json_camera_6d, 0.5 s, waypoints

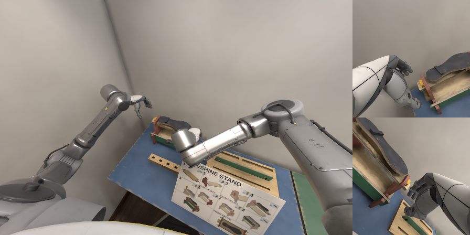R 108 146 670, 30 68 67, 34 -73 59, 30, tips 15 27 134, 25 74 135, 7 73 136, -11 74 131. L -193 -37 736, 21 69 69, -40 71 -58, 81, tips 11 -3 134, 25 -100 135, 6 -100 135, -11 -101 131. Base. Camera 804, 0 -70 -71
{"right": {"position": [0.108, 0.146, 0.670], "rotation": [-0.892, -0.051, 0.449, 0.339, -0.732, 0.590], "gripper": 0.030, "thumb": [0.015, 0.027, 0.134], "index": [0.025, 0.074, 0.135], "middle": [0.007, 0.073, 0.136], "ring": [-0.011, 0.074, 0.131]}, "left": {"position": [-0.193, -0.037, 0.736], "rotation": [0.890, 0.152, -0.430, -0.402, 0.706, -0.583], "gripper": 0.081, "thumb": [0.011, -0.003, 0.134], "index": [0.025, -0.100, 0.135], "middle": [0.006, -0.100, 0.135], "ring": [-0.011, -0.101, 0.131]}, "base": [0.000, 0.000, 0.000]}

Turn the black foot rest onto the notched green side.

{"right": {"position": [0.281, 0.178, 0.661], "rotation": [-0.912, -0.161, 0.376, 0.395, -0.587, 0.706], "gripper": 0.030, "thumb": [0.015, 0.027, 0.134], "index": [0.025, 0.074, 0.135], "middle": [0.007, 0.073, 0.136], "ring": [-0.011, 0.074, 0.131]}, "left": {"position": [-0.050, 0.009, 0.761], "rotation": [0.902, 0.204, -0.379, -0.413, 0.659, -0.628], "gripper": 0.081, "thumb": [0.010, -0.003, 0.134], "index": [0.025, -0.100, 0.135], "middle": [0.006, -0.100, 0.135], "ring": [-0.011, -0.101, 0.131]}, "base": [0.000, 0.000, 0.000]}
